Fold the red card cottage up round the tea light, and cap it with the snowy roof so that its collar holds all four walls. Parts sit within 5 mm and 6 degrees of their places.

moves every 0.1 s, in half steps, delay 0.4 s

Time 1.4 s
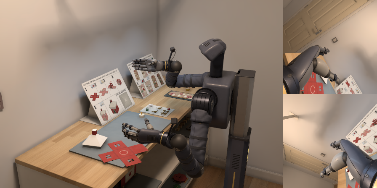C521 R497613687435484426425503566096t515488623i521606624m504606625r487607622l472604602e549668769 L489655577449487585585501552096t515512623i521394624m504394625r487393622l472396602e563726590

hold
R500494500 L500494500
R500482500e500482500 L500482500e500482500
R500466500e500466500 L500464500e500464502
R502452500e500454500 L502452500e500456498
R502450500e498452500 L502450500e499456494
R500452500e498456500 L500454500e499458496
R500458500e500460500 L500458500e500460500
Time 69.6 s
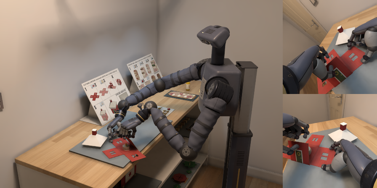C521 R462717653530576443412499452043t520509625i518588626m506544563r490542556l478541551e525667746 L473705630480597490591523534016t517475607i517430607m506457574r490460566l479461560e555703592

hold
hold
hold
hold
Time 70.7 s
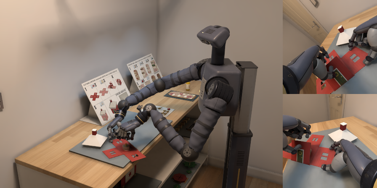C521 R462717653530576443412499452043t520509625i518588626m506544563r490542556l478541551e525667746 L472706629477597489591525534018t517477607i517430607m506457574r490460566l479461560e556703591

L543504530
L538508527
L528486523
L518462513
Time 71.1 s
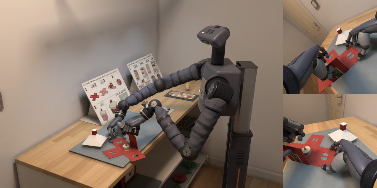C521 R462717653530576443412499452043t520509625i518588626m506544563r490542556l478541551e525667746 L481702635477597489591525534018t517476607i517430607m506457574r490460566l479461560e557704595

L489460492504500491500e459480505
L461474469507500483500e454474494
L435496445511500475500e463476489
L420516435516500470500e466476488
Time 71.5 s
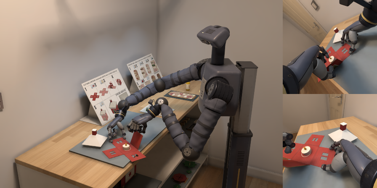C521 R462717653530576443412499452043t520509625i518588626m506544563r490542556l478541551e525667746 L489699641477597489591525534018t517476607i517430607m506457574r490460566l479461560e557705599

L413524431518500469500
L413526429516500468500
L417530432515500472500
L424536439512500478500
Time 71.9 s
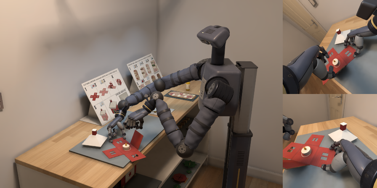C521 R462717653530576443412499452043t520509625i518588626m506544563r490542556l478541551e525667746 L480696633491600495593510535018t517476607i517430607m506457574r490460566l479461560e548700597

L440544452509500485500
L455550466503498492500
L466552474500498498500
L473548479
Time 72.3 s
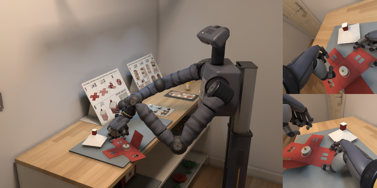C521 R462717653530576443412499452043t520509625i518588626m506544563r490542556l478541551e525668746 L463702619515599507592484535018t517476607i517430607m506457574r490460566l479461560e539692595

L484532489
hold
L498504500
hold
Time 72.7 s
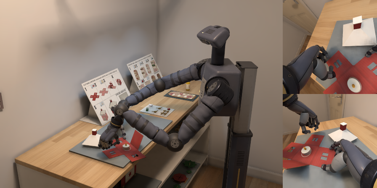C521 R462717653530576443412499452043t520509625i518588626m506544563r490542556l478541551e525668746 L455710613521597510591477534018t517476607i517430607m506457574r490460566l479461560e537691595

hold
hold
R507520497502498500500 L486514499500508500500
R508518499499500504500 L480526500500514500500
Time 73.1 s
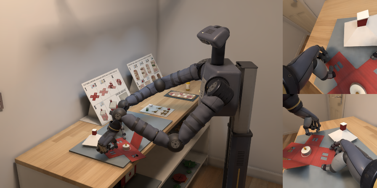C521 R462717653530576443412499452043t520509625i518588626m506544563r490542556l478541551e525668746 L453714612520597510591478534018t517476607i517430607m506457574r490460566l479461560e538691594

R506516499499500506500 L486528499500510500500
R506514499499500506500 L496522499
L500512500
hold
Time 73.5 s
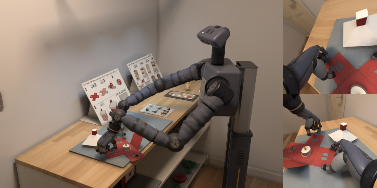C521 R462717653529576442413497452043t521509625i517588626m506544563r490542556l478541551e526668747 L451717612520597509593478530018t517476607i517430607m506457574r490460566l479461560e537691594

L500504500
hold
R505514497500500502500
L499502504500504498500i500499501
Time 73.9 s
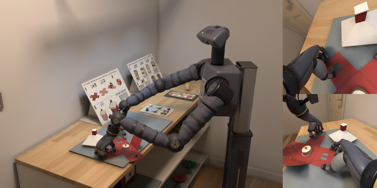C521 R462717653528576442413495452043t522509625i516588626m506544563r490542556l478541551e526669747 L451720612520598509593478528017t517476607i517430607m506457574r490460566l479461560e538691594

R504514499499500504500 L501502508500508498500
L503504509
L507504507
R505514497 L509504506
L507502505500500500500
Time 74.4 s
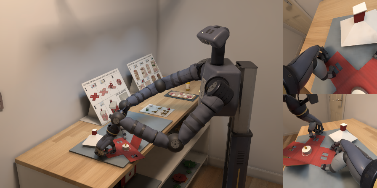C521 R462717653528576442413495451043t522509625i516588626m506544563r490542556l478541551e526669747 L451720612521597508594478526017t517476607i517430607m506457574r490460566l479461560e538691594

L508498503497500504500
L508490503494500509500
L507482505491500515500i500503500
L509478506489500518500
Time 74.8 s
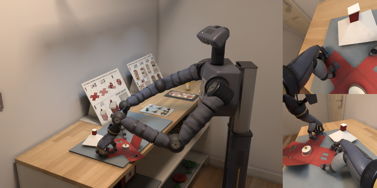C521 R462717653528576441413494451043t522509625i516588626m506544563r490542556l478541551e526669748 L452719614520598508594478525018t517476607i517428608m506457574r490460566l479461560e539692595

L511478506486500524500i500504499
R504514499 L513478508486502524500i501505498
L511486508491502515500i501506498
hold
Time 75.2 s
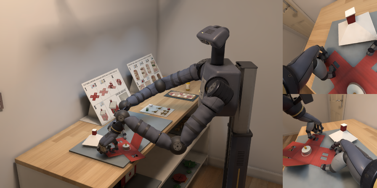C521 R462717653528576442413494451043t522508625i516587626m506544563r490542556l478541551e526669748 L454716614510599502596490526019t517476607i516427609m506457574r490460566l479461560e542695593

Li501507497
Li501508497
L501500504500500502500
R502514498499502504500 L510490510494500513500i501508497
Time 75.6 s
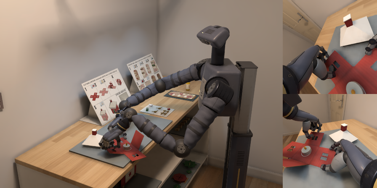C521 R463717653528576442413494451043t522508625i516587626m506544563r490542556l478541551e526669748 L455713615498600494596503526019t517476607i516427609m506457574r490460566l479461560e546697592

L520482516485500526500
R504514499500502502500 L523486518485502526500i501508497
R502514498 L521492516488502520500
R500514498502502500500 L518496513489500518500
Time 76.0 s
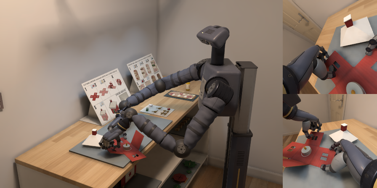C521 R463717653528576442413494451043t522507625i516586626m506544563r490542556l478541551e526669748 L455712615496600494596506527018t517476607i517428608m506457574r490460566l479461560e546697592

R500516498 L520498516489500514500i501508498e522508490
R500518498502502498500 L525492519495502505500e513504494
R500520498503502494500 L532490524501502494500
R500522498505502495500 L536494525506502487500
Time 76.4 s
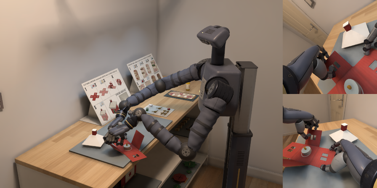C521 R463717653529576442413496450044t522506625i516585626m506544563r490542556l478541551e526669747 L459707617476595482593528525018t517476607i517429607m506457574r490460566l479461560e554702590

R500522498505502495500 L538500525509502481500
R500522498505500495500 L536508525510502477500i501506500
L533512522511500475500i500503502
R502522498 L529504518510500479500
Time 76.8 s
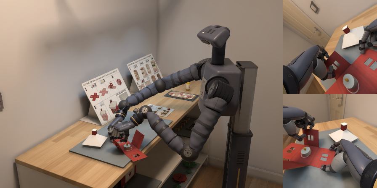C521 R463717653530576443413498451044t520506625i517585626m506544563r490542556l478541551e526668746 L466703621475595482593529525017t517476607i517431606m506457574r490460566l479461560e555702590

L530508516509500483500i499499502
L524512513509500485500i499498501
L518514511509500485500i499497501
L515514509506500489500i499497500
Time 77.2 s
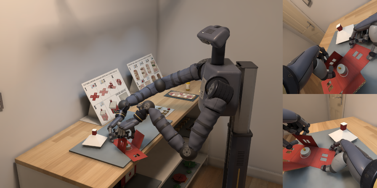C521 R462717653530576443412498452044t520506625i518585626m506544563r490542556l478541551e525668746 L475704627490599490596512526015t517476607i518436607m506457574r490460566l479461560e555703595

L511514506503500492500i499497500
L505512505
L501510504i500498500
L500506502
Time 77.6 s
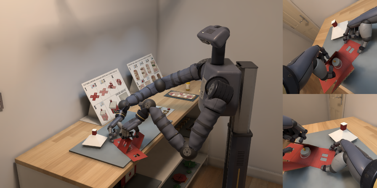C521 R462717653530576443412498452044t520506625i518585626m506544563r490542556l478541551e525668746 L480706630500600496597501526016t517476607i517432608m506457574r490460566l479461560e556704597

Li500499500
hold
hold
hold
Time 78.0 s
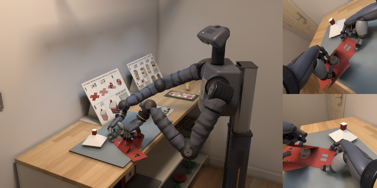C521 R462717653530576443412498452044t520506625i518585626m506544563r490542556l478541551e525668746 L482708631501600496597500526018t517476607i517430608m506457574r490460566l479461560e557705598

L494502497
L489496494
L482488489i500501500
L469482482
L456482476
L448486470
L447494468
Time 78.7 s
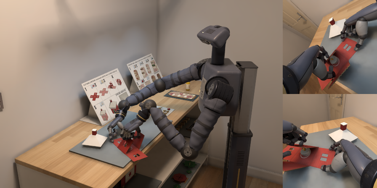C521 R462717653530576443412498452044t520506625i518585626m506544563r490542556l478541551e525668746 L481707630501600496597500526018t517476607i517429608m506457574r490460566l479461560e555704598

L448506470
L454508473
L463486479
L473462483
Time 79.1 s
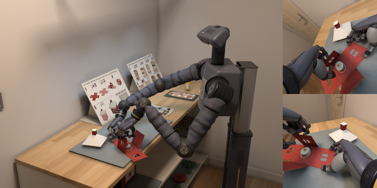C521 R462717653530576443412498452044t520506625i518585626m506544563r490542556l478541551e525668746 L472703625501600496597500526018t517476607i517430608m506457574r490460566l479461560e549700597

L487456483502508502500
L503462482502520502500
L518480479503528505500e515500460
L524498478503532505500
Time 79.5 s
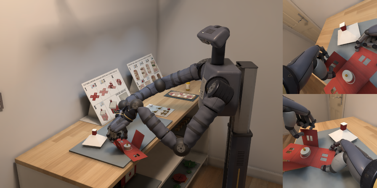C521 R462717653530576443412498452044t520506625i518585626m506544563r490542556l478541551e525668746 L464702620502600496597499526017t517476607i517430608m506457574r490460566l479461560e545698596

L526504478503534505500
L526504480505534505500
L526504480505534505500
L526504480503534505500
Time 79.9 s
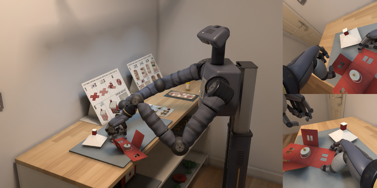C521 R462717653530576443412498452044t520506625i518585626m506544563r490542556l478541551e525668746 L465694616498600498599502510017t517476607i517430608m506457574r490460566l479461560e546696588

L526504478503534505500
L526504478505534505500
L526504478505534505500
L526504478503534505500
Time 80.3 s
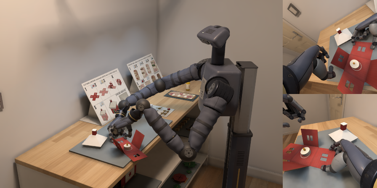C521 R462717653530576443412498452044t520506625i518585626m506544563r490542556l478541551e525668746 L471694613494600501599506487017t517476607i517430608m506457574r490460566l479461560e553698582

L526504478503534505500
L526506480505534505500
L526510480505534505500
L524514480503534505500
